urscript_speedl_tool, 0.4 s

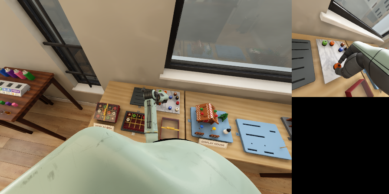R 117 829 506, 1 100 1, 81 -1 58, 9, tips 19 36 149, 21 76 150, 8 52 81, -13 49 73. Base. Head 44 56. Camera 915, 0 83 56, 100 0 0

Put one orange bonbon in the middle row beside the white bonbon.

speedl(in_tool([0.010, -0.225, -0.011, 0.00, 0.00, 0.00]), a=5)
rq_move(255)
set_thumb([0.000, 0.000, 0.000])
set_index([0.000, 0.000, 0.000])
set_middle([0.000, 0.003, -0.001])
set_ring([0.000, 0.000, 0.000])
set_base([0.000, 0.000, 0.000])
set_head([0.00, 0.00])
